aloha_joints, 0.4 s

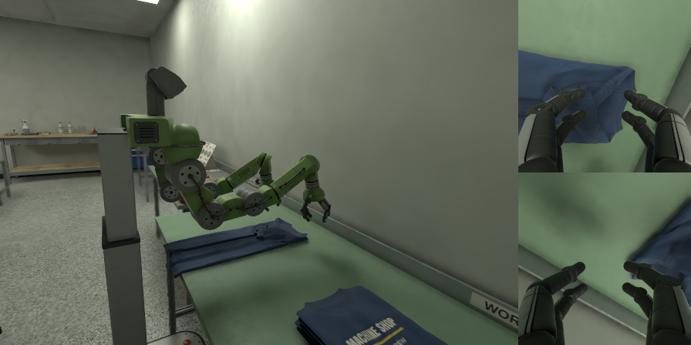R joints -1 26 57 37 127 136 3, 669 -199 977, 23 -3 -97, -56 81 -16, 55, tips 18 -35 147, 18 35 146, -18 35 146, -18 -35 147. L joints -13 11 64 49 119 146 -38, 600 88 950, 20 0 -98, 97 15 20, 55, tips 18 35 147, 18 -36 146, -18 -35 147, -18 35 146. Torso joints 650. Base. Camera -133 -1071 1435, 48 85 -22, 87 -49 3
[-0.229, 0.189, 1.113, 0.849, 2.073, 2.546, -0.660, 0.44, 0.018, 0.035, 0.147, 0.018, -0.036, 0.146, -0.018, -0.035, 0.147, -0.018, 0.035, 0.146, -0.015, 0.460, 0.995, 0.642, 2.214, 2.368, 0.061, 0.43, 0.018, -0.035, 0.147, 0.018, 0.035, 0.146, -0.018, 0.035, 0.146, -0.018, -0.035, 0.147, 0.650, 0.000, 0.000, 0.000]

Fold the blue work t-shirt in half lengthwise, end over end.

[-0.205, 0.326, 0.997, 0.775, 2.131, 2.479, -0.674, 0.44, 0.018, 0.035, 0.147, 0.018, -0.036, 0.146, -0.018, -0.036, 0.147, -0.018, 0.036, 0.146, -0.065, 0.472, 0.977, 0.598, 2.257, 2.317, -0.140, 0.44, 0.018, -0.035, 0.147, 0.018, 0.036, 0.146, -0.018, 0.035, 0.146, -0.018, -0.035, 0.147, 0.650, 0.000, 0.000, 0.000]
